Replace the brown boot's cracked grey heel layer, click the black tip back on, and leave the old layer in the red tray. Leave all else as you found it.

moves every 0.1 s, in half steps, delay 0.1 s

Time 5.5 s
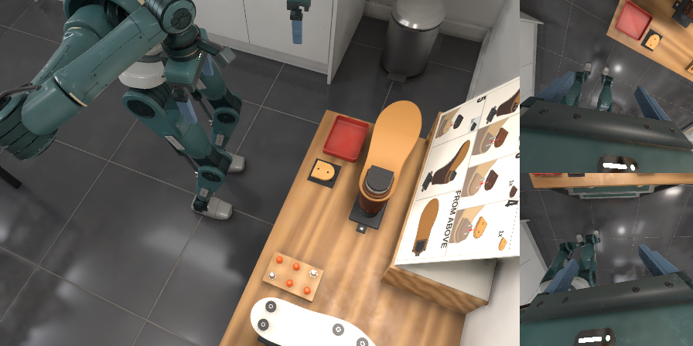C561 R455667384500600500479500402110e394631344 L508679443500600500480500402110e507623519

hold
B501499499
B503495498
B505490496
B508486494
B510482491
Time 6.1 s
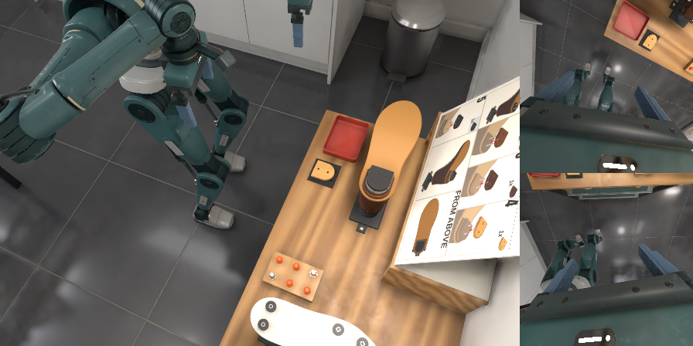C561 R455666381500600500478500402110e394631342 L509679439500600500479500402110e508623516

B512477490
B515473488
B516471487
B518468485
B519466484
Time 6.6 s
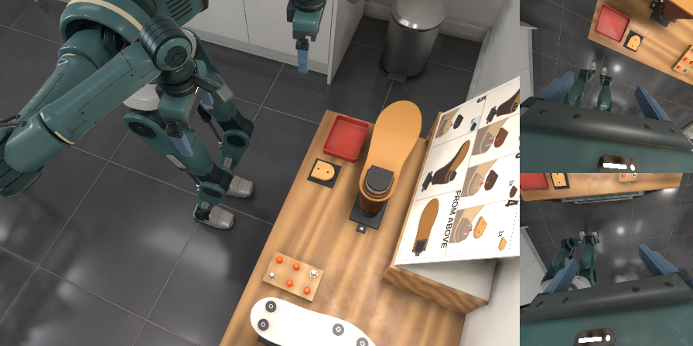C561 R455667363500600500474500404110e392631329 L512679419500600500474500403110e514623497

B519465484
B519464484
B520463484
B520464483
B520465484
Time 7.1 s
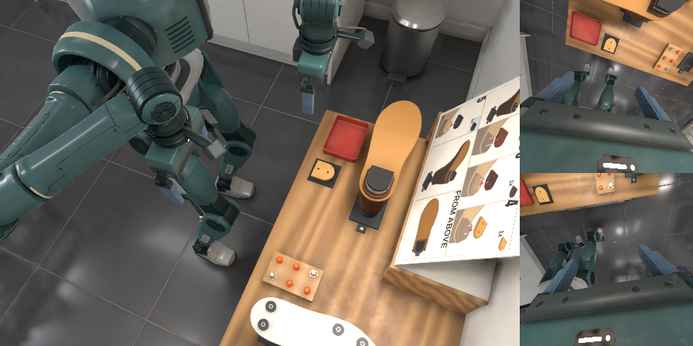C561 R454667339500600500468500405110e389631308 L514679391500600500468500405110e521623469

B519466485
B517468486
B515471486
B514474488
B513478490
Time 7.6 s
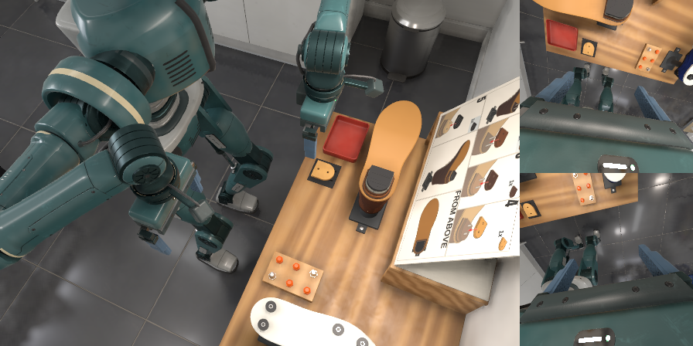C561 R451667317500600500462500407110e385631289 L514679365500600500463500407110e526623442

B510482492
B508487494
B505491496
B503495498
hold
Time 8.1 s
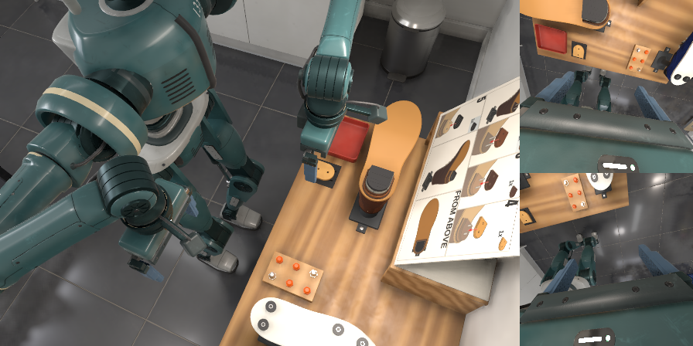C561 R450667307500600500460500408110e383631280 L514679354500600500461500408110e528623429

hold
hold
L498500499
L495500497498498503500
L487500494494496508500
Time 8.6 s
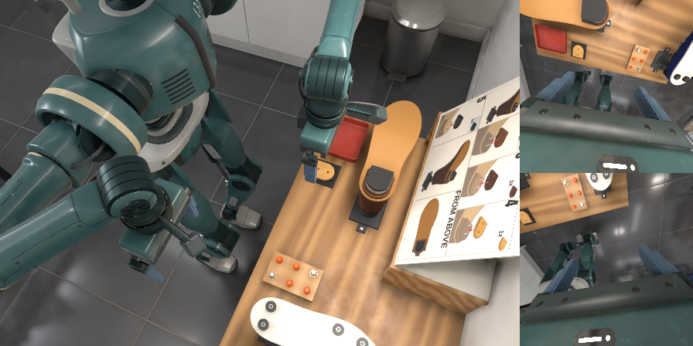C561 R450667307500600500460500408110e383631280 L514679354500600500461500408110e528623428

L480500491492494514500e503500507
L469498485489492519500e503500507
L462494481484488526500e505502511
L456490476482484532500e507504515
L451482473482480536500e507506515
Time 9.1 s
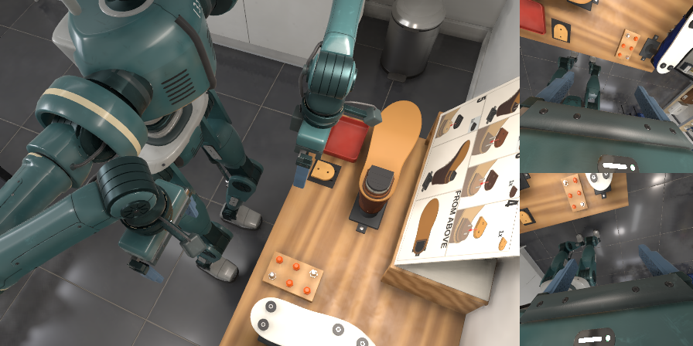C561 R450667307500600500460500408110e383631280 L506678350482598488471483406110e529623430

L447472467480476542500e507506517
L445462464478472548500e509510521
L449450461478468555500e510510524
L457436457477462560500e510510527
L471424455481458562500e510514527
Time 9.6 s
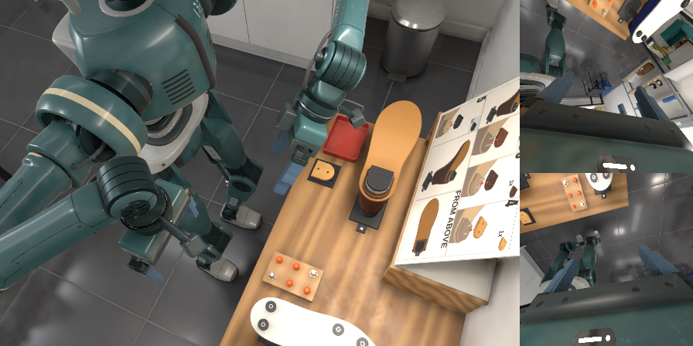C561 R450667307500600500460500408110e383631280 L492667340449576460510459409110e531625436

L485412452481454568500e509512529
L504406453484448572500e510514531
L528402456487444577500e509512536
L554404462489442581500e509516533
L579414468493440583500e507514535
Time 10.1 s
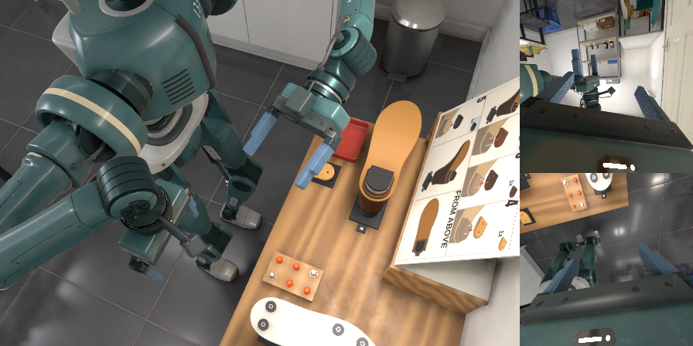C561 R450667307500600500460500408110e383631280 L493642327443528423574477437110e534628444

L602430477497438584500e507518535
L622452491502436584500e506518536
L637474504504434588500
L644500518508434586500
L642526534512434584500e502516538
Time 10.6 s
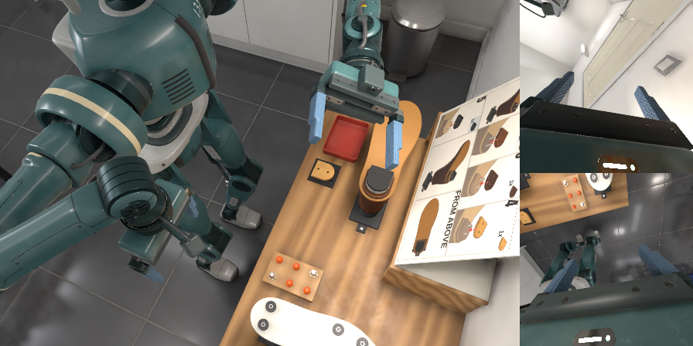C561 R450667307500600500460500408110e383631280 L525628325491498400586550491110e535632454

L635552551514434584500
L621578568518436582500
L602592582521438578500e498512538
L576602593526440575500e497514535
L550610602528442571500e497514532
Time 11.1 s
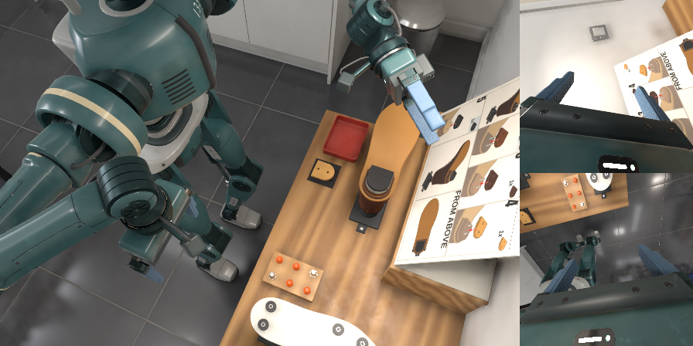C561 R450667307500600500460500408110e383631280 L558647343543529414516591539110e535635465

L525608606529446567500e495506531
L504602608531452564500e495506528
L486592610533456560500e495510528
L469580606533462553500
L458568600534466549500
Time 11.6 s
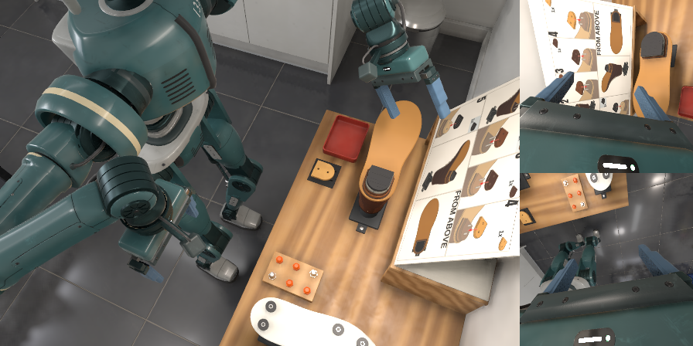C561 R450667307500600500460500408110e383631280 L561675373542577452442564551110e534638474

L453556594532470545500
L450542587531476539500
L451530580529480535500
L455520566525484530500e496510512
L461514556523488526500
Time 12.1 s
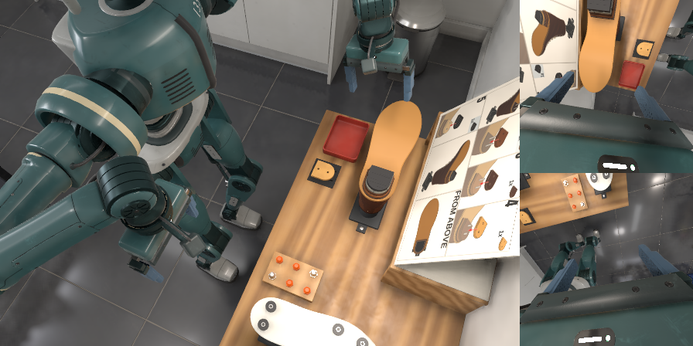C561 R450667307500600500460500408110e383631280 L547687398516598485413521544110e532639481

L466508545519492521500
L475504536514494515500
L482502526510496510500
L490500515505498506500
hold
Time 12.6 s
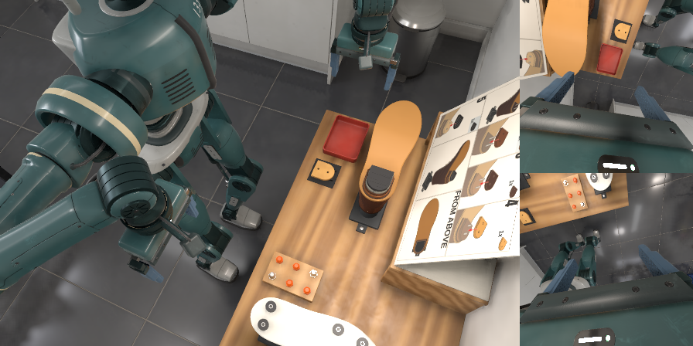C561 R450667307500600500460500408110e383631280 L539689408500600499408501540110e531640483

hold
hold
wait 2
L500500497
hold
hold
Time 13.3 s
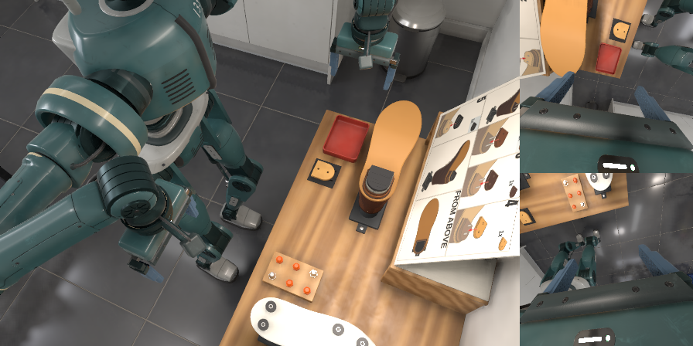C561 R450667307500600500460500408110e383631280 L539689408500600500408500540110e531640483

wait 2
R503500500503502500500
R510502497505508496500
R516504494509514494500
R522508493515520493500e507532493
R529510494520524492500
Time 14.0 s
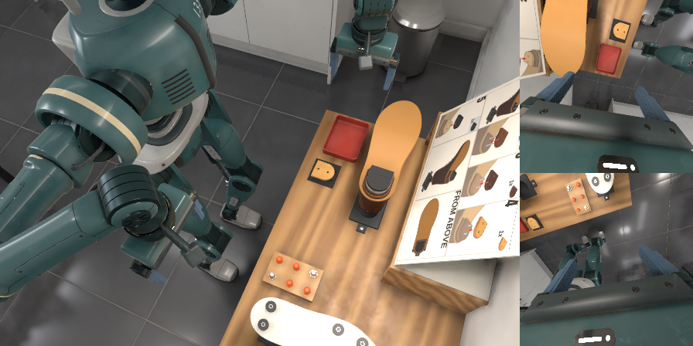C561 R453667306503600505453506412110e383634279 L539689408500600500408500540110e531640483

R537512492523528492500
R546514491526532494500e520552489
R553518494530536496500e532560486
R563522498533536499500e545566488
R572524502533536501500e556568490
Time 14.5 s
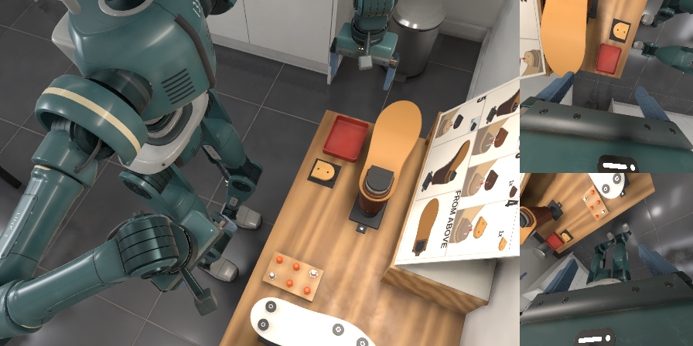C561 R465671305514595528430529435110e389648276 L539689408500600500408500540110e531640483

R579528509534534507500e571564494
R588532521534534511500e578556497
R595532533531532515500e589550502
R601532544528528520500e602542508
R603530558523524526500e613528514
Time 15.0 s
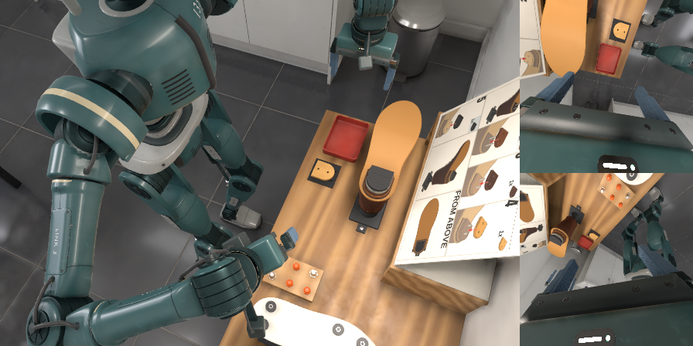C561 R489679310517584552411535471110e410665275 L539689408500600500408500540110e531640483

R604528568515522530500e618514520
R599526578508522530500e618502527
R593526583500520532500e615490535
R586522586491520530500e612476543
R580520584483520527500e607466549
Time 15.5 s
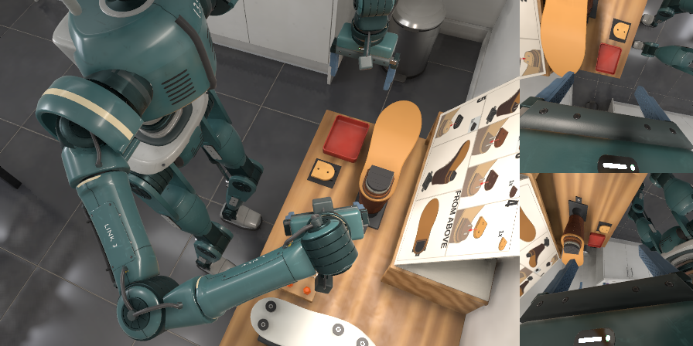C561 R516686330503582557401508493110e443668282 L539689408500600500408500540110e531640483

R572518578478520524500e598456552
R564516569472520519500e586452556
R556512559467520516500e579444561
R550508547466522510500e566444559
R545504537467522506500e553446557
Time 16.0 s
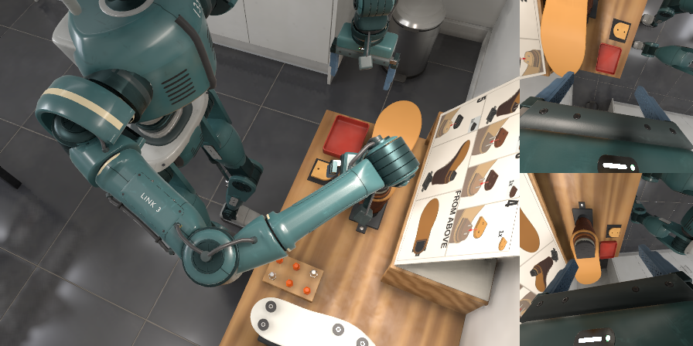C561 R534691350493593535402488513110e470656298 L539689408500600500408500540110e531640483

R542500527467520501500e542450554
R538498519470518498500e533458550 L500500500
R530494514473518496500e525462545
R526494508477514494500e519468535
R521494505482510495500e514476529
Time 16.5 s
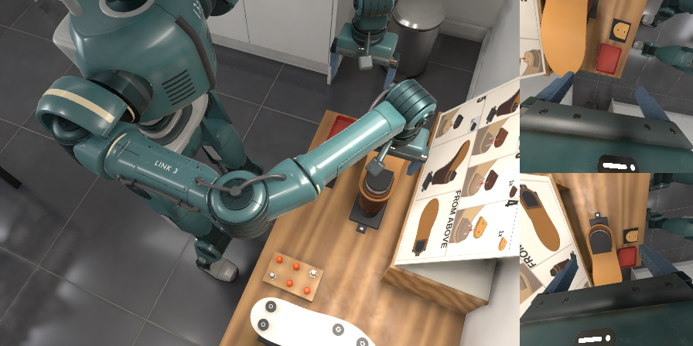C561 R544691356497600508406495534110e481642313 L539690408500600500408500540110e531641483

R515492503488508496500e508480520
R507498500494506498500e503494510
R504498501
hold
hold
R500508500500498500465
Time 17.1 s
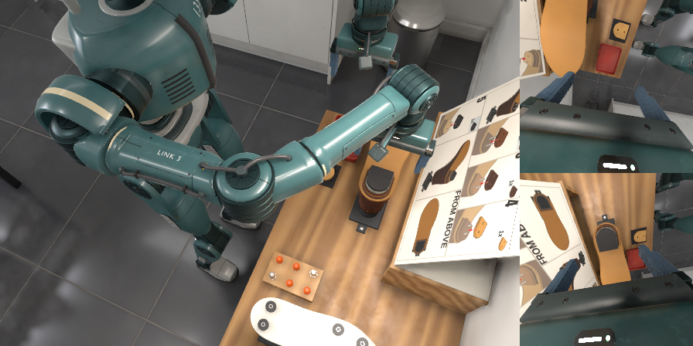C561 R547690357500600500408500540110e484639318 L539689408500600500408500540110e531640483

R500520500
R498534499
R498542499
R500536500
R500524500
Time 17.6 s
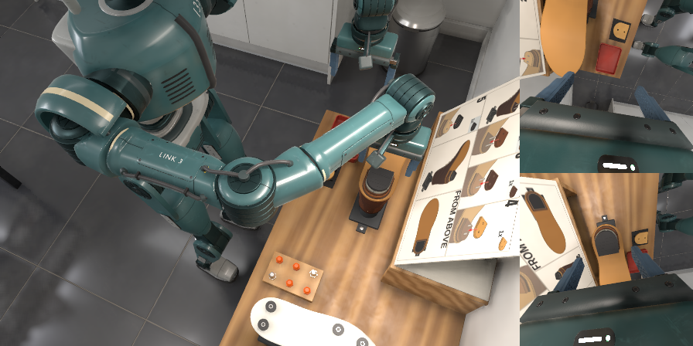C561 R547696357499600500408499539081e484642318 L539689408500600500408500540110e531640483

R499512502
hold
R500500500
hold
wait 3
R500508500498502499495
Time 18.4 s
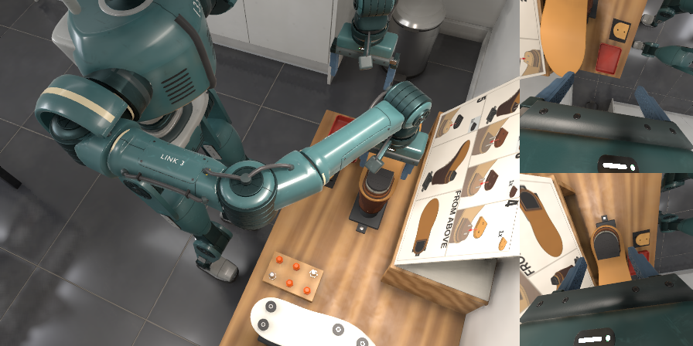C561 R547700357500600500408500539075e484644318 L539689408500600500408500540110e531640483

R498520499
R497534498500504500500
R498544496
R498538499
R498524499
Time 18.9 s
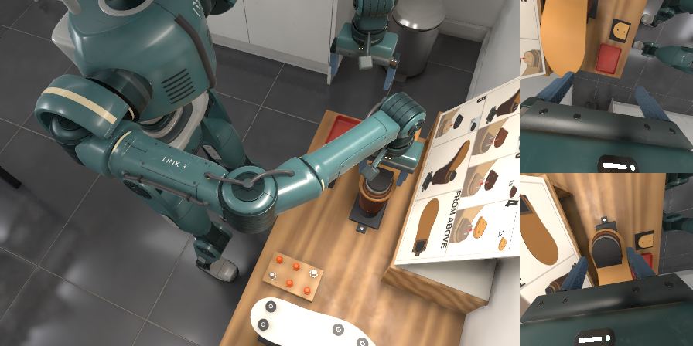C561 R547708356500600500409500541070e483647317 L539689408500600500408500540110e531640483

R500512500
hold
hold
R500498500500500500460
R500498500500500500460
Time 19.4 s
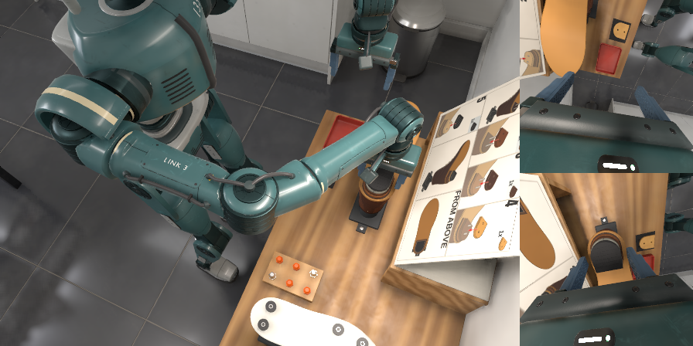C561 R547710356500600500409500541070e483649317 L539689408500600500408500540110e531640483

R500500500500500500460
R500500500500500500460
R500500500500500500460
R500500500500500500490
R500498500500500500490
R500490500500502500490
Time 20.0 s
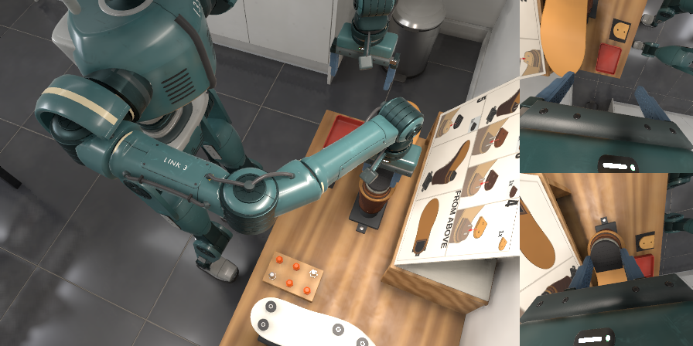C561 R547710356500600500409500541049e483649317 L539689408500600500408500540110e531640483

R500478500
R496468495500500500500
R491466489 L501500498500500500460
R478472469 L503502490
R461480448 L502506477
